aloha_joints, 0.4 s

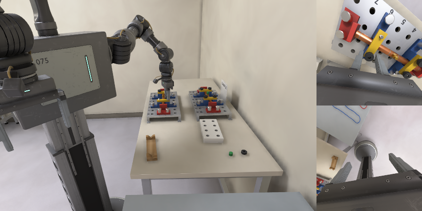R joints 119 27 -81 138 -84 34 -155, 352 -160 390, 0 0 -100, 0 -100 0, 110. L joints 67 131 -116 116 -44 -4 130, 0 633 112, 0 0 -100, -87 49 0, 34. Torso joints 853. Camera 801 -205 611, -66 61 -43, 70 71 -6
[1.169, 2.293, -2.028, 2.031, -0.772, -0.067, 2.275, 0.31, 2.085, 0.466, -1.419, 2.401, -1.469, 0.591, -2.708, 1.00, 0.853]

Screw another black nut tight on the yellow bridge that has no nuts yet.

[1.095, 2.270, -2.036, 2.036, -0.690, -0.057, 1.505, 0.00, 2.085, 0.466, -1.419, 2.399, -1.470, 0.592, -2.709, 1.00, 0.853]
